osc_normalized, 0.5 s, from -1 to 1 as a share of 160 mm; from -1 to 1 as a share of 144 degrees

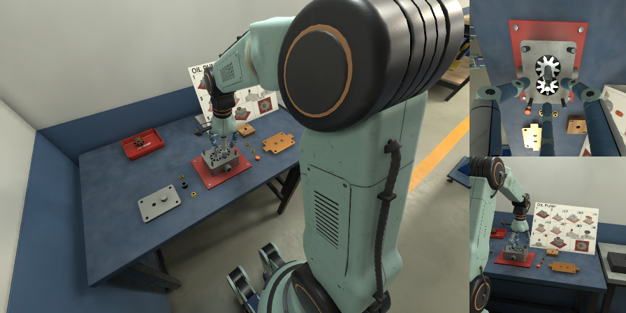R 442 -42 93, 1 1 -100, 88 -48 0, 55, tips 0 -41 147, 29 16 152, -28 15 151. Camera 47 168 554, 55 -36 -76, -55 -84 0

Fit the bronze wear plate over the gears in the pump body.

[-0.047, -0.214, 0.264, -0.001, 0.000, 0.030, -0.09, 0.000, 0.000, 0.000, 0.072, 0.047, 0.003, -0.072, 0.041, 0.003]
